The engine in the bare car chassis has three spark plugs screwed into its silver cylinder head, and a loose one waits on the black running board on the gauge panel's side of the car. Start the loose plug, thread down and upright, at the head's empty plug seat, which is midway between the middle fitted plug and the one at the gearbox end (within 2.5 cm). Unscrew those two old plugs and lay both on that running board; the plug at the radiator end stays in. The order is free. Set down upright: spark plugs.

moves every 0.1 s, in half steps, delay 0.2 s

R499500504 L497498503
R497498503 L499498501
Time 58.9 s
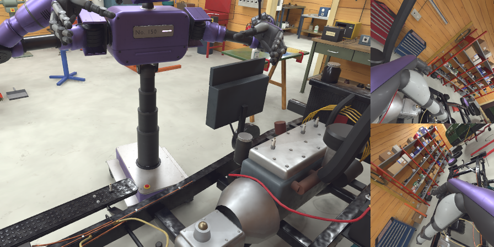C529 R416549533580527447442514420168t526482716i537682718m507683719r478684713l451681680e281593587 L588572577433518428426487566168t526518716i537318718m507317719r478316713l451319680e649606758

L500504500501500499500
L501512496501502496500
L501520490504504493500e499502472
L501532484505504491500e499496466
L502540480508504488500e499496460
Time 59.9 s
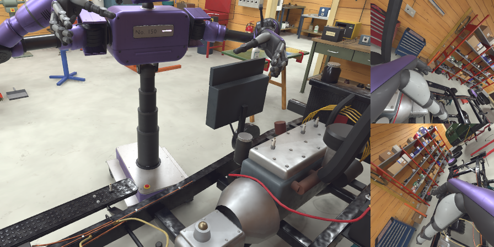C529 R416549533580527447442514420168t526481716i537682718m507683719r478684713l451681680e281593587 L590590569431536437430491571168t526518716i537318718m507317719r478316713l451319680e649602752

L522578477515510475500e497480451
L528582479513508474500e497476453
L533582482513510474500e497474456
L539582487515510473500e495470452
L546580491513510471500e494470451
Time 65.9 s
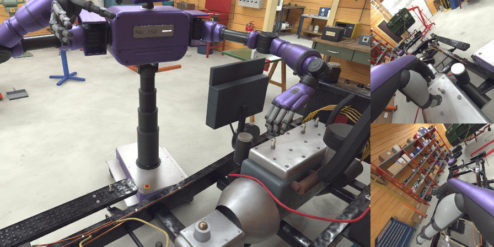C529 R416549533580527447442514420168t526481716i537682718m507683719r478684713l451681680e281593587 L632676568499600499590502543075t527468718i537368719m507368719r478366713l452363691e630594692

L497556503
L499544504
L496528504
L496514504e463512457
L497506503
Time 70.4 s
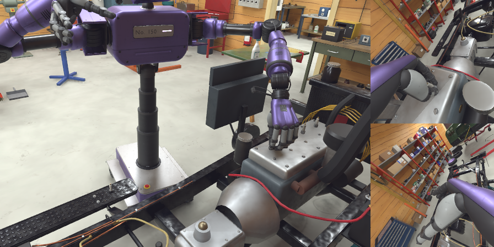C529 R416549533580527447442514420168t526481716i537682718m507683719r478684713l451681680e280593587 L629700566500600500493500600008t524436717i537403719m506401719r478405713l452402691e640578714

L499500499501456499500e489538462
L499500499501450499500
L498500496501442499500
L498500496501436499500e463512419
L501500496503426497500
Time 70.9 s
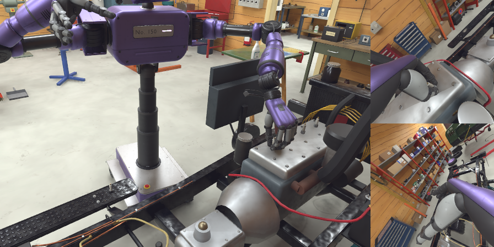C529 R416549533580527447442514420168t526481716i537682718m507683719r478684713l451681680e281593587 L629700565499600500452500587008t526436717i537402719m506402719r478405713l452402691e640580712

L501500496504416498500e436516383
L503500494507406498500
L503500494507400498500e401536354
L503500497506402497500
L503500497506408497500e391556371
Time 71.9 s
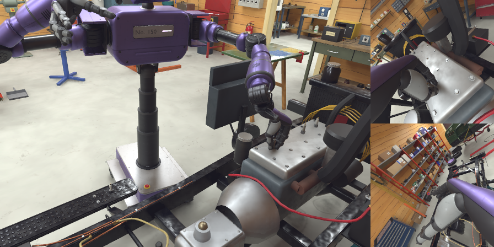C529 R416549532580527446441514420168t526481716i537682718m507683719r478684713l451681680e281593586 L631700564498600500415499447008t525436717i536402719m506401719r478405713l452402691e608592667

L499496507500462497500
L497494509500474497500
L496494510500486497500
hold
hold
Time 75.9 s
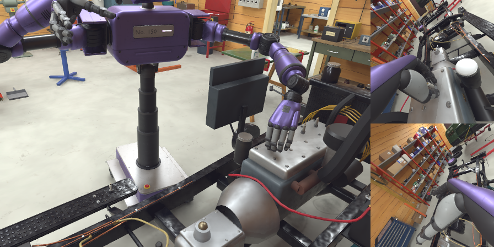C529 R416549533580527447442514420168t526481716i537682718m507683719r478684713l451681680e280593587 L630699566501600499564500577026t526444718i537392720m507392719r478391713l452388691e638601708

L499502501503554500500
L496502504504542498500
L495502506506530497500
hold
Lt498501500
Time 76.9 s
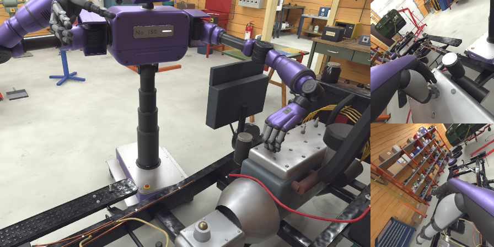C529 R416549532580527447442514420168t526481716i537682718m507683719r478684713l451681680e281593587 L631700567500600500592500539026t525444718i536392720m507392719r478391713l452388691e625605686

L497500503500494500500
L497500503500488500500i500506500m500505500r500505500l500505500
L499500504499484499500t500501500i500506500m500505500r500505500l500506500e490506485
L499500504499480499500i500506500m500505500r500505500l500506500
L497500503497468500500i500507500m500505500r500505500l500505500
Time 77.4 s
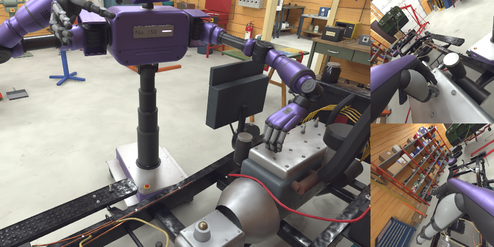C529 R416549532580527447442514420168t526481716i537682718m507683719r478684713l451681680e280593587 L630699567501600501589499546016t526441718i537399720m507398719r478398713l452394691e627604689

L499502501497456500500t500498500i500502499m500501499r500506500l500506500
L500500503497446500500t501490498i500504498m500502499e527498547
L502500504496442502500t502481495i499507497m500504498
L501500501494442500500t502478493i499510496m500506497e521486542
L500500503494446500500t502481494m501507497
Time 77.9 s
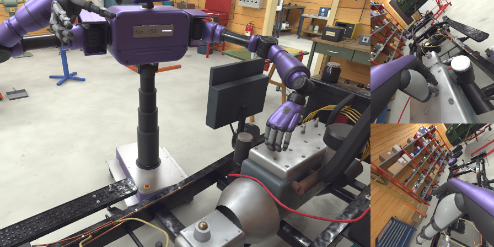C529 R416549533580527447442514420168t526481716i537682718m507683719r478684713l451681680e280593588 L630700566502600502567497575011t526439717i537404719m507399719r478405713l451402691e635601702

L500500503496452502500t502480494i499512496m501508497r500502500l500502500
L500498503496456502500e501474501
L499498501497460500500
L499500501499464499500
L499500501499466499500
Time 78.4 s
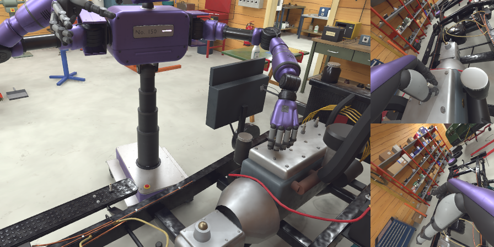C529 R416549533580527447442514420168t526481716i537682718m507683719r478684713l451681680e280593587 L630700566500600501525499597009t526437717i537404719m507400719r478407713l451404691e641590714

Re518512484 L499500501500468497500e485470464
L499500501501468499500
L499500501501466499500
Re516512485 L497500503501464499500e486512465
L497500503501460499500e489530465
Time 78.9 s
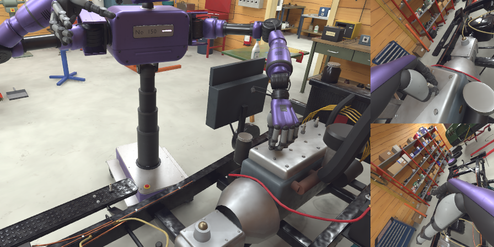C529 R416549533580527447442514420168t526481716i537682718m507683719r478684713l451681680e281593587 L629700566499600500491500600009t527437717i537404719m507400719r478407713l451404691e640578714

L497500503501454499500e490544464
L497500500501448499500
L497500500501440499500
L499500499503432500500
L499500499504422498500
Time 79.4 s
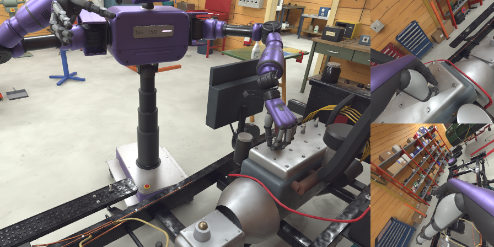C529 R416549533580527447442514420168t526481716i537682718m507683719r478684713l451681680e281593586 L630700565500600499443501582009t527437717i537404719m507400720r478407713l451404691e639581709

L499500499506412500500e430520375
L500500497506404500500
L500500497507400498500e399534357
L499500499507404498500
L497500500507410498500e388552374
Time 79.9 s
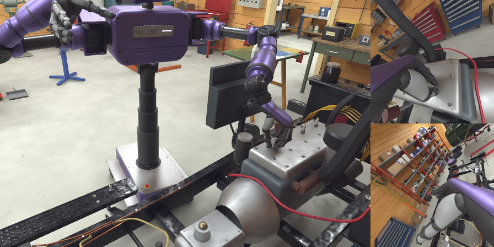C529 R416549533580527446442514420168t526481716i537682718m507683719r478684713l451681680e281593586 L630700564498600498402499520009t526438717i537405719m507400719r478407713l451404691e629584691

L499500501506420497500e385544385
L496500502506428497500
L496500502504438498500
L496500504501446499500
L495496506501456499500
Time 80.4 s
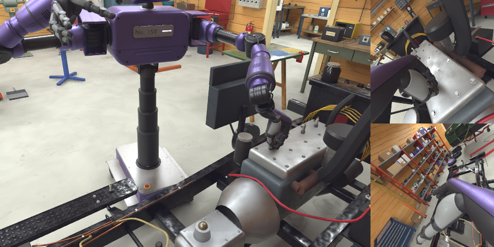C529 R416549532580527446441514420168t526481716i537682718m507683719r478684713l451681680e281593586 L631700564499600501421499439009t526437717i537405719m507400720r478407713l451404691e603594662

L493492507501466499500
L493492507499480499500
L492492509499494499500
Lt502481494m501510496
L493492507
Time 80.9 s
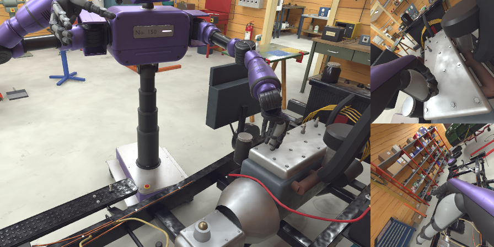C529 R416549532580527447442514420168t526481716i537682718m507683719r478684713l451681680e281593586 L632699565499600501441500419009t526437717i537404719m507399720r478407713l451404691e591599654

hold
Lt501482494i499511496m500509496
L495494506499504501500t500491497i499505498m500504498
L495496506499508501500t500501500i500499500m500499500
L495496506500518500500t500502500i500499500m501498500r500498500l500498500
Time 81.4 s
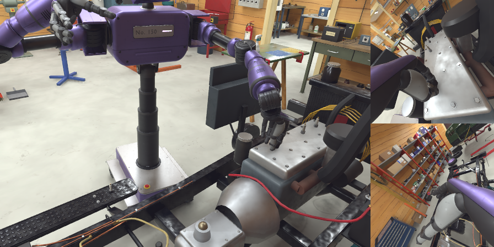C529 R416549532580527447442514420168t526481716i537682718m507683719r478684713l451681680e281593587 L632699565500600501439500420009t526437717i537404719m507400720r478407713l451404691e592599655

L496498504500530500500t500503500i500498500m501497500r500496500l500496500e500498500
L497498503499542501500t500504500i500497500m500497500r500495500l500495500
L496496502500552503500t500507500i500488500m500493499r500488500l500490500
L497496503500560503500t500504500i500488499m500495499r500487500l500489500
L496498504500568503500i500494499l500490500e548480542
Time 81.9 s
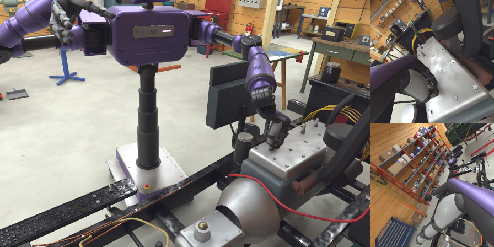C529 R416549533580527447442514420168t526481716i537682718m507683719r478684713l451681680e280593587 L631699564501600501417501444020t527443717i537398720m507394720r478401713l452398691e604592663

L496498504499574504500t500499500r500496500
L496496504499584504500i500502500m500501500
L496498504500594503500i500501501e568484582
L497498506499600504500
L496496507499600504500e566496597
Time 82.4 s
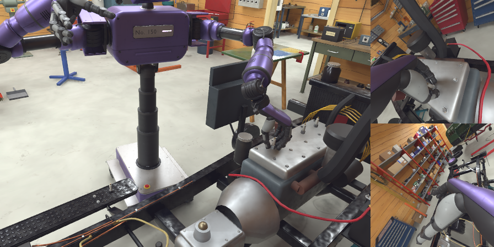C529 R416549533581527447442514419168t526481716i537682718m507683719r478684713l451681680e280593587 L630699564502600501400501509026t526444717i537392719m507392719r478391713l451388691e620584679

L497496509497590506500e551506586
L497496509497580506500e538510568
L502498507496570504500e529518554
L500498506495560506500
L500498506495552506500
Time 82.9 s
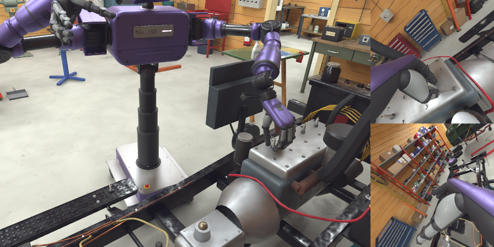C529 R416549533580527447442514420168t526481716i537682718m507683719r478684713l451681680e280593587 L629699565502600503444499583026t527444717i537392720m507392719r478391713l452388691e636579704

Re521512481 L503498506496546504500e503518506
L504498504497540503500i500500499
L503498503496536502500
L502498504496532502500
L503496503497530503500
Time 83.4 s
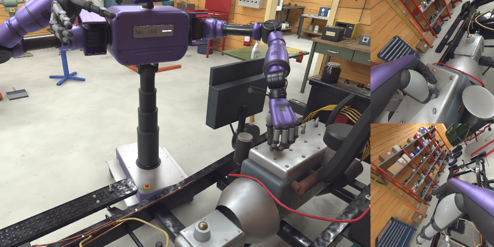C529 R416549532580527447442514420168t526481716i537682718m507683719r478684713l451681680e281593587 L629700566502600502493498600025t527444717i537393719m507392719r478391713l452388691e641581714

L503496503500532503500i500500501
L503498503499534501500e492554476
L502498504497536503500
L502498504497538503500
L502498504500542503500
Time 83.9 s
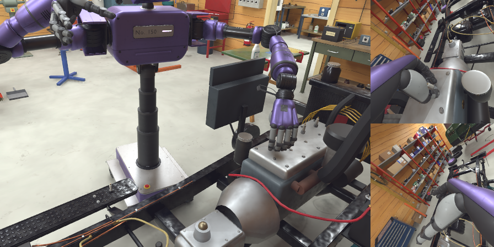C529 R416549532580527447442514420168t526481716i537682718m507683719r478684713l451681680e281593587 L630699566502600501523499597026t527444717i537392720m507392719r478391713l452388691e642587715

L500500503501546501500
L500500503501550501500e460552419
L500500503501556501500
L501498501501558501500
L500500503504558501500
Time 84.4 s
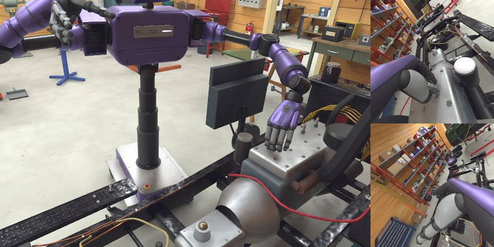C529 R416549533580527447442514420168t526481716i537682718m507683719r478684713l451681680e281593587 L630699567501600498569500573025t527444717i537392720m507392719r478391713l451388691e637601706

L499500504506548500500
L495500506504536498500
L496500507506520497500
L496498507
hold
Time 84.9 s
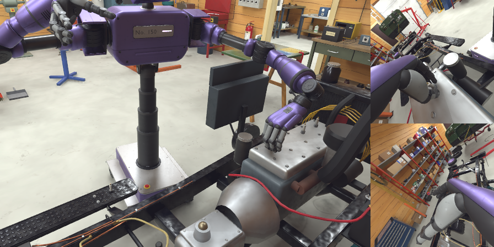C529 R416549533580527447442514420168t526481716i537682718m507683719r478684713l451681680e281593586 L631699567499600498592501539025t527444717i537392720m507392719r478391713l452388691e625606687

hold
hold
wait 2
L499498504
hold
hold
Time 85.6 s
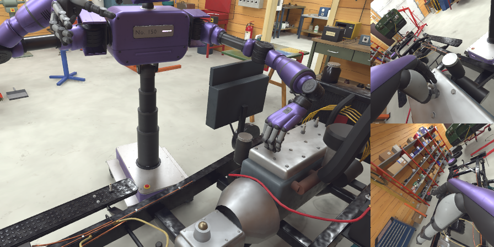C529 R416549532580527447442514420168t526481716i537682718m507683719r478684713l451681680e281593587 L631699567500600500592500539025t527444717i537392720m507392719r478391713l452388691e625606686

L497496503499496499500i500503500m500502500r500502500l500503500
L497496503499490499500t500496500i500506500m500505500r500505500l500506500e479506470
L499496504500484500500i500506500r500505500
L500496503499480501500i500506500m500505500r500505500l500506500
L499498501497470500500t500497500i500506499m500505500r500505500l500506500
L499498504497458500500t500497500i500501499m500505500r500505500l501506500
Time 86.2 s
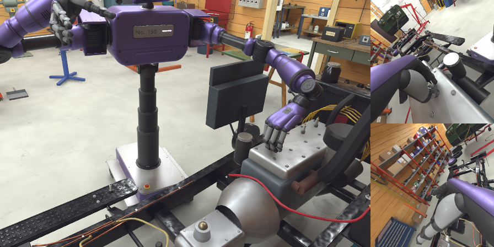C529 R416549533580527447442514420168t526481716i537682718m507683719r478684713l451681680e281593587 L631699567501600501588499547017t527441717i537398720m508397719r478396713l451394691e628604691

L499496504497448500500t500501500m499501500r500505500l501506500e527496547
L499496504496442502500t500493498i499505499m500502499r500506500
L500496503496444502500t501486495i499511497m500504497e521484542
L499496501494448500500t502479493i499514496m501506497
L499496501494452500500i499512496m500507497
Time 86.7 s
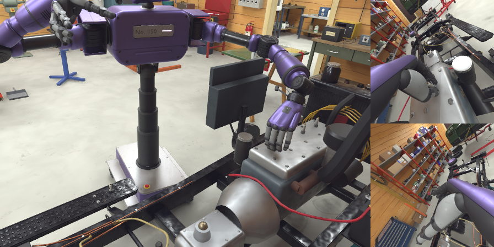C529 R416549533580527447442514420168t526481716i537682718m507683719r478684713l451681680e280593587 L630699566501600502559497581012t527438717i537401719m507399720r478404713l452402691e639598709

L499494501496456502500
L499494501496460502500e497476492
L499496501497464500500
L499496501499466499500
L499496501500466497500e486468462
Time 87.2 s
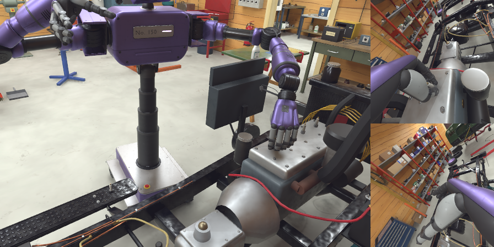C529 R416549533580527447442514420168t526481716i537682718m507683719r478684713l451681680e281593587 L630700566500600500518500598010t526437716i537402719m507400719r478406713l452403691e642586716

L497496500501466499500
L499496501501466499500
L499496501501464499500e487512466
L497496500501460499500e489528465
Re515508487 L497496500501456499500e489544462
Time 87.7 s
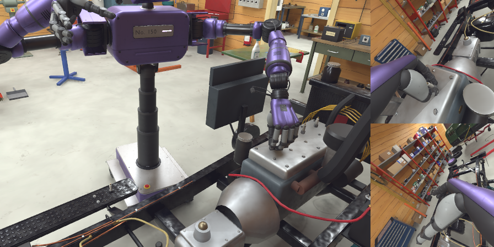C529 R416549532580527447442514420168t526481716i537682718m507683719r478684713l451681680e281593587 L630700566499600500488500599010t526437716i537402719m507400719r478406713l452403691e640578714

L499496499503450497500
L499496499501440499500
L499496499503432500500
L501496499504422498500
L501496499504412498500e432520374
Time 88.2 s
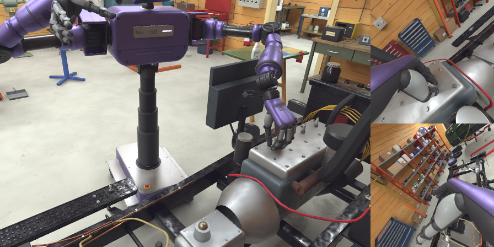C529 R416549532580527447442514420168t526481716i537682718m507683719r478684713l451681680e281593587 L630699565499600499438501579010t526437716i537402719m507400719r478406713l452403691e638583707

L501496499506404497500
L503496497507402498500e403534358
L501496499507404498500
L501496499507410498500e388546371
L501496501507418498500e382536380
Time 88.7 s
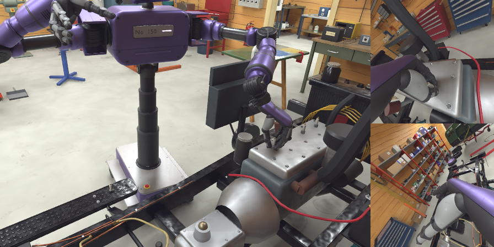C529 R416549533580527446442514420168t526481716i537682718m507683719r478684713l451681680e281593586 L631699564498600498400498503010t525438717i537403719m507401719r478406713l452403691e621588680

L500496503506428497500
L500496503503438497500
L499496504503446497500t505480494
L499494507501454499500
L497490509501464499500
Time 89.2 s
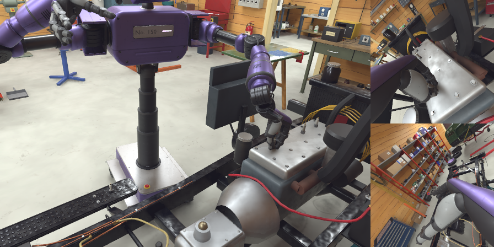C529 R416549532580527446441514420168t526481716i537682718m507683719r478684713l451681680e281593586 L631699564499600500420499440009t524437716i537404719m506400719r478406713l452403691e604594663

L496488510501476499500
Lt506482494i499510496
hold
hold
L497494509500506500500t502491498i500506498m501504498
